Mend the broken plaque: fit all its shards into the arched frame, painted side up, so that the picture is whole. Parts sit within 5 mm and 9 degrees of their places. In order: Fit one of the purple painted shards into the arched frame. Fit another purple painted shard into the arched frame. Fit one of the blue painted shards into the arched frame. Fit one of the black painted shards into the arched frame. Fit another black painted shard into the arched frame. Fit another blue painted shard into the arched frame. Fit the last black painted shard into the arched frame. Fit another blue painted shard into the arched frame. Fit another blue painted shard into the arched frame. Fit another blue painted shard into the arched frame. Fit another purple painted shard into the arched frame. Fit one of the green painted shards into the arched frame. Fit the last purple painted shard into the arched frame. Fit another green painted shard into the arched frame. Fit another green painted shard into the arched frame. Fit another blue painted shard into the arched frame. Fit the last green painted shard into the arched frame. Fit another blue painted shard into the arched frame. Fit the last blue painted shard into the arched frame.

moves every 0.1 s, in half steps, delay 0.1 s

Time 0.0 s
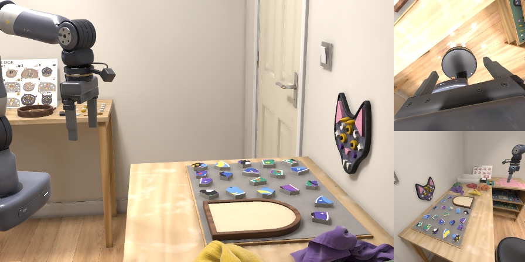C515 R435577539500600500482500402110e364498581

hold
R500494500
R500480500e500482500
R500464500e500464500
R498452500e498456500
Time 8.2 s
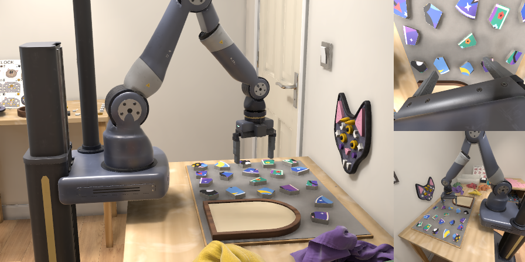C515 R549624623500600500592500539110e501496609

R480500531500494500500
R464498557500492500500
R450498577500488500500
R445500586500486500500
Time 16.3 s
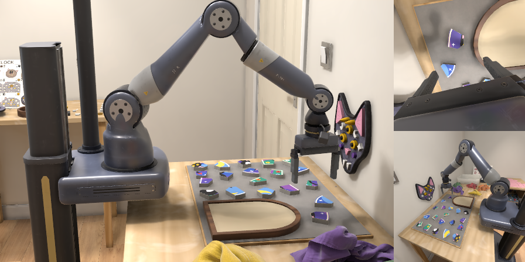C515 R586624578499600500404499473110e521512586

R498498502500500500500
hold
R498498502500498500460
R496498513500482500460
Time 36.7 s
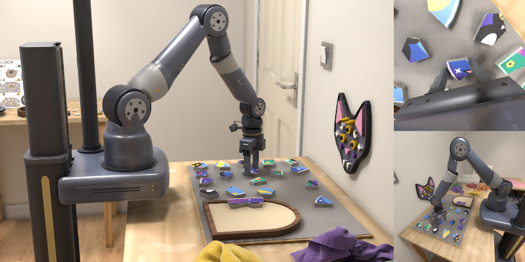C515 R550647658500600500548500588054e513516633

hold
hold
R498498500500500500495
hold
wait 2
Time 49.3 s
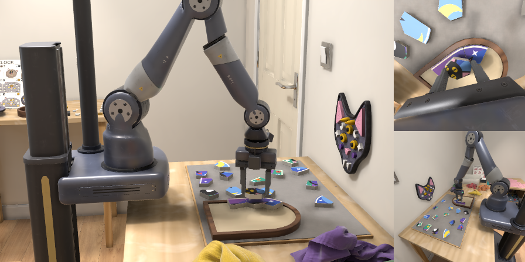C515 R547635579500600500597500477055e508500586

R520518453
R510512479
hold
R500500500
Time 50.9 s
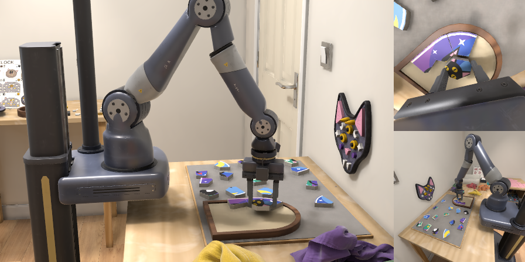C515 R549639571500600500598500478055e512505580

R502508502
R502506502
R500506500
R500504502
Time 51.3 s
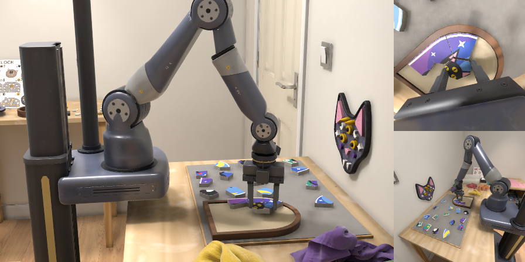C515 R550642571500600500598500478055e514507580

R499502504
R500502502
hold
hold
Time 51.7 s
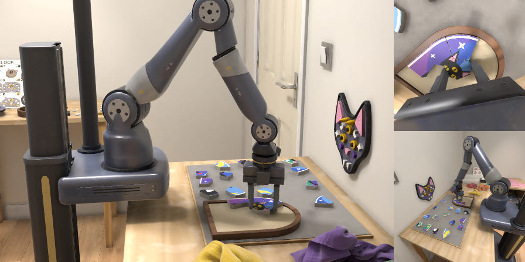C515 R550643572500600500598500478055e515507580

hold
R498500500500498500510
R498500500500498500506
hold
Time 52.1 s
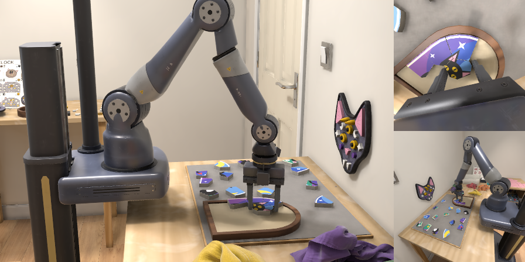C515 R550643572500600500598500479065e515507580

hold
R499488506
R500470514500496500500
R497464540500484500500
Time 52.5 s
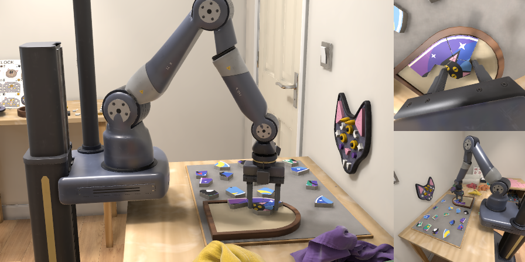C515 R550641572500600500598500479061e515507580

R497472579500466500500
R496482609500456500505
R496492621502450500500
R496498621502450500500
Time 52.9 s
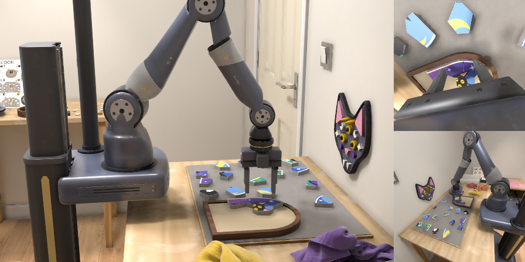C515 R549636594500600500600500510066e511502594

R495500625502450500500
R495500625502450500500
R495500625502448500500
R495498623500450500500
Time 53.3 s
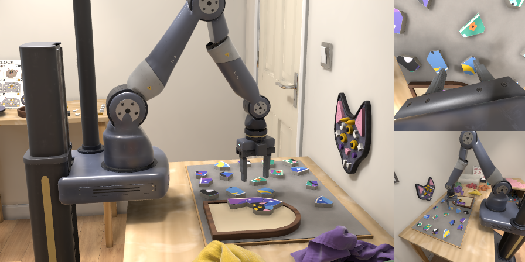C515 R549636617500600500591500542066e510502606

R495498623500450500500
R497500623502450500500
R497500623502450498500
R498500621502450500500
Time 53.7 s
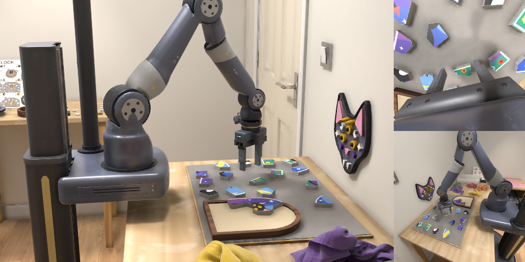C515 R548636644500600499569501572066e508505622

R495500623502450500500
R496504617502452500500
R496512605502458500500
R498520581502466500500
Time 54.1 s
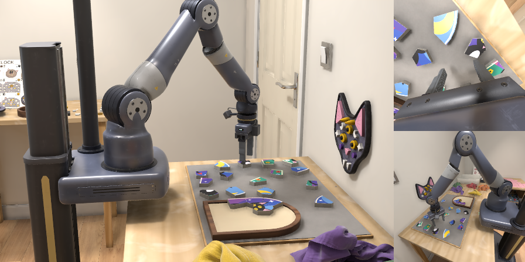C515 R547637670500600500538500592066e506510636

R499524553502478500500
R498518524502490498500
R499508508
R498502500500500500500
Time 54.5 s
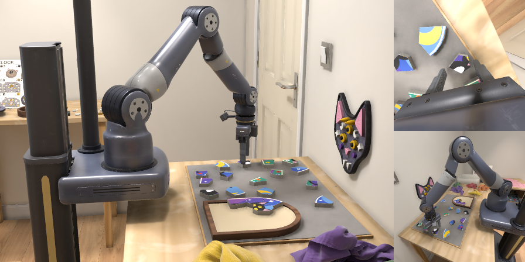C515 R546641681500600500525500597066e507517643

hold
R500498498
hold
R500500498
R498508498
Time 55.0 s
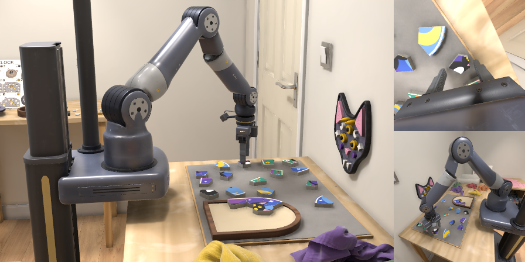C515 R546641681500600500525500597066e507517644

R498514498
R498516498
R500512498
R498508498
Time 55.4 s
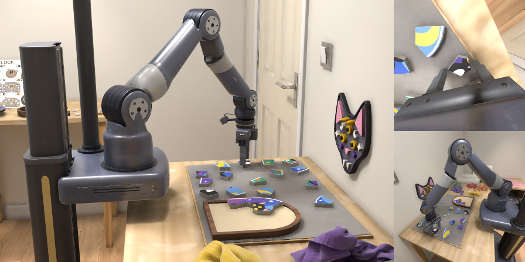C515 R546645681500600500525500597066e508519645

R498504498
hold
hold
R498498498500500500483
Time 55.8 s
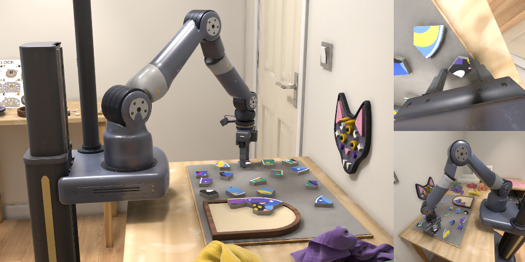C515 R546646681500600500525500597066e508520645

hold
hold
hold
hold
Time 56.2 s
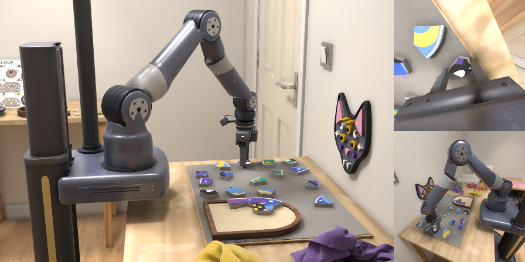C515 R546646681500600500525500597053e508520645

hold
R500498498502500500495
R500494498
R499474496
R498454487500504500500
R494446452498518500500
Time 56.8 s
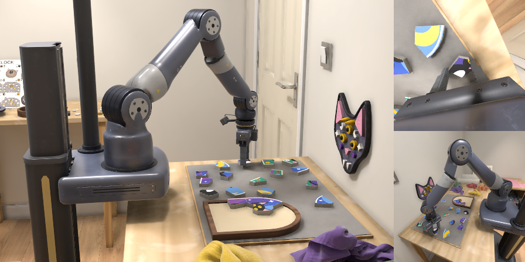C515 R546644680500600501525500597053e508518644

R490450415500534500500
R486468390500544500500
R484486378500550500500
R485496376498552500500
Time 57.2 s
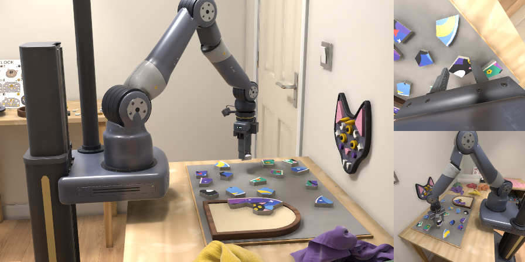C515 R545634665500600501546500589053e504507633

R485498374498552500500
R485500374500552500500
R485500374500552500500
R485498372498552500500
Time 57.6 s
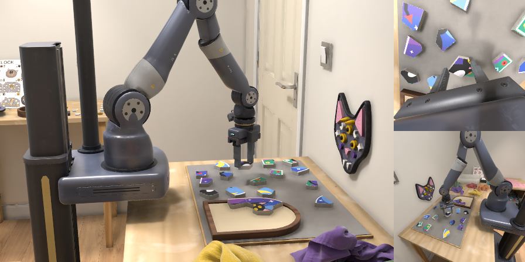C515 R542634638500600501576499565053e504501619

R485498374498550500500
R487500374500552500500
R487500376500552502500
R487500374498552502500
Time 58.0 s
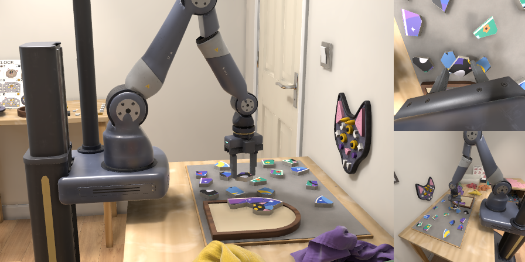C515 R539634611500600501595499531053e505498604

R487500376498550500500
R487504386498546500500
R491510401498540500500
R494516428498528500500
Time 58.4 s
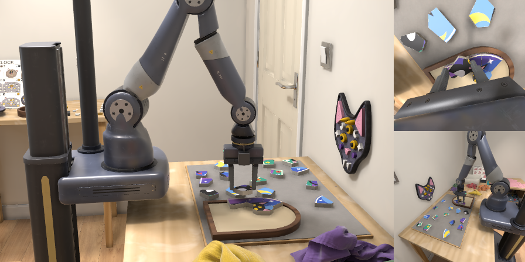C515 R537634585500600501600500494053e504497588

R496518455498518500500
R497510479
R499502494500502500500
hold
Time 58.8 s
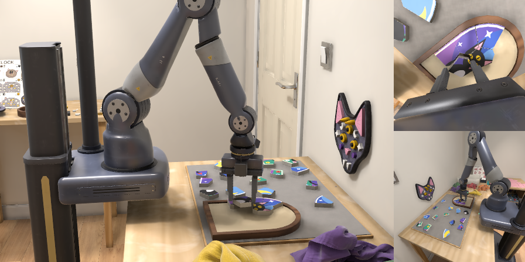C515 R535637574500600500598500479053e506499581

R500500500
hold
R500504500
R500506500
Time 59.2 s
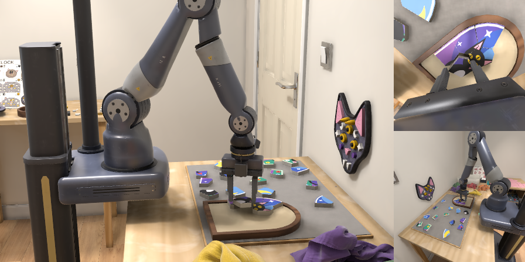C515 R536637574500600500598500479053e506500581

R500510500
R500512500
R502512502
R502508502
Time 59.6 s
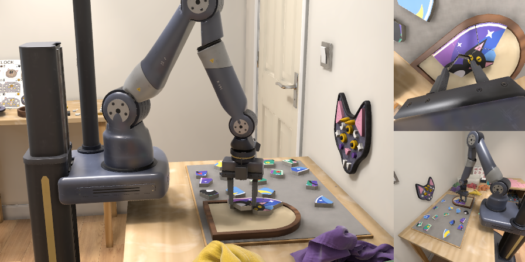C515 R536640574500600500598500479053e508501581

R504504503
R504504503
hold
hold
